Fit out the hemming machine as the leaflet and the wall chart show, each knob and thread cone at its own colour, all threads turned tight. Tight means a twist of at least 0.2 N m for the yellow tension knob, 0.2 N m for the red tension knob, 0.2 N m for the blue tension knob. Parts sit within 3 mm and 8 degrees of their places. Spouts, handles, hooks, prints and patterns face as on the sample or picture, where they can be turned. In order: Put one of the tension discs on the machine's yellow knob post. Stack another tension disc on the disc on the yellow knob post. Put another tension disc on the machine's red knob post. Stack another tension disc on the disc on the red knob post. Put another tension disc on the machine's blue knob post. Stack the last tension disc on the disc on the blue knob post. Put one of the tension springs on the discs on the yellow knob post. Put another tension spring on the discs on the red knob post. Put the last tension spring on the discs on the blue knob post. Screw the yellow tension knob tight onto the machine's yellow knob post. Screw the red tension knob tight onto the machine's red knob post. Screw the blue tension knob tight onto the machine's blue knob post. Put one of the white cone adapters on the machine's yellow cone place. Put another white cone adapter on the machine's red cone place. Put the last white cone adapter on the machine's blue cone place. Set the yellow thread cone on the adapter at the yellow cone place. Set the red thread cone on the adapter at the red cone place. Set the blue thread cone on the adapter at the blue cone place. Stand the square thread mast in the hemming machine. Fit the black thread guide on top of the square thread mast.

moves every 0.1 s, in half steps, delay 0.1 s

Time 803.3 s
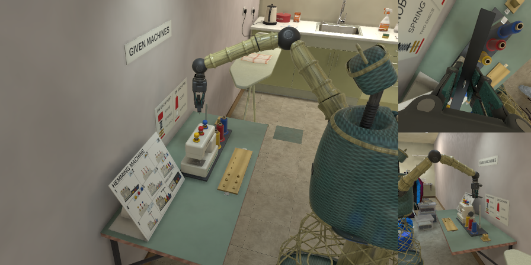C533 R500720672500600499600500499021e612619658

R515518607503526501500e507524525
R515520607503526501500e505528526
R516520604502526499500e500532526
R514522598500526500500e498534525
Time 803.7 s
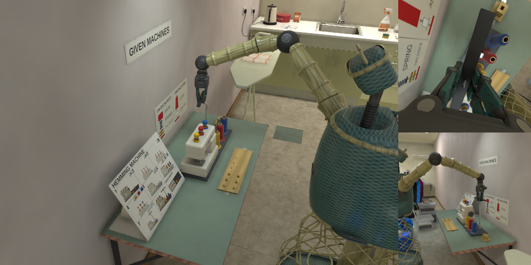C533 R504725695501600500598499479021e613626665

R512520578501520502500e497526519
R509514553503514501500e497520512
R504502524
hold
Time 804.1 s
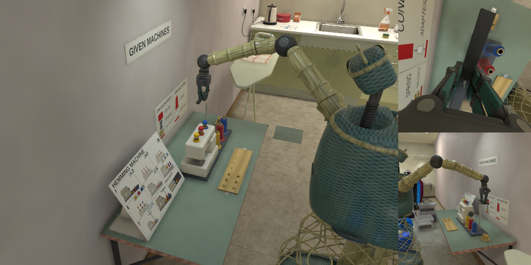C533 R506728708500600500595500468021e612630668

hold
hold
R501500497
hold
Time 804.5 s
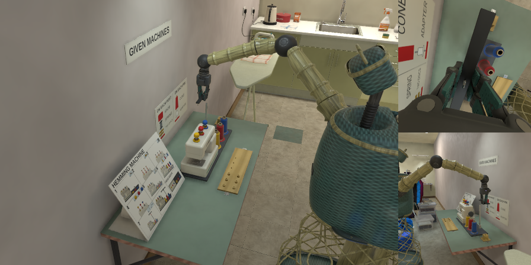C533 R506728708500600500595500469021e612630668

R503498492
R510500483
R518502475
R522502469
